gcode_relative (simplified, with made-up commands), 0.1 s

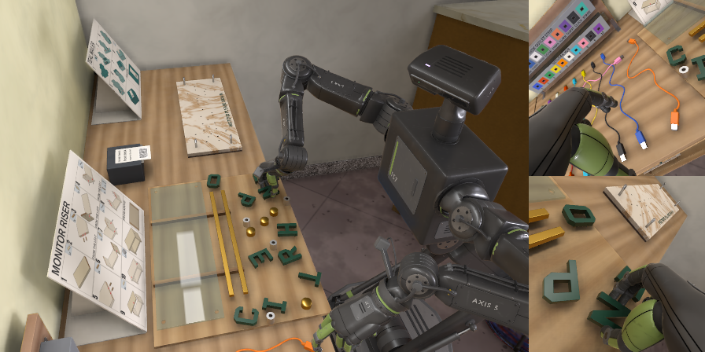R 408 -251 34, 0 0 -100, 30 -95 0, 36, tips 15 22 124, 23 72 125, 6 72 125, -10 40 62, -21 39 56. L 389 349 159, -1 1 -100, -100 0 1, 96, tips 15 12 123, 23 -106 124, 6 -106 125, -10 -40 67, -22 -39 60. Base. Camera 659 768 984, -17 -74 -65, -98 21 1

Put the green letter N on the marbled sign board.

T1 G91 G1 X0.0 Y0.0 Z0.0 A0.0 B0.0 C0.0 S20.8
T1 M100 (ring) 0.1 -0.1 -1.7
T1 M100 (little) -0.5 0.1 -1.6
